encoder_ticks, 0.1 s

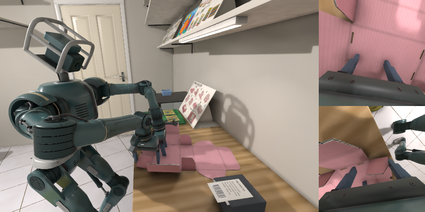R joints 96 39 -105 107 -84 70 -21, 434 -117 57, 0 15 -99, -100 5 1, 92. L joints 91 17 -106 89 -99 72 -103, 495 34 16, 17 1 -98, 4 -100 0, 71. Torso joints 326. Base. Camera 591 -708 500, -14 94 -30, 99 14 -5
3146,2495,849,3262,1087,2841,1805,92,3079,2242,846,3063,920,2868,878,71,326,0,0,2048

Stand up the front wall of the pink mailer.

3153,2477,859,3227,1097,2864,1794,91,3063,2237,836,3051,912,2855,873,71,326,0,0,2048
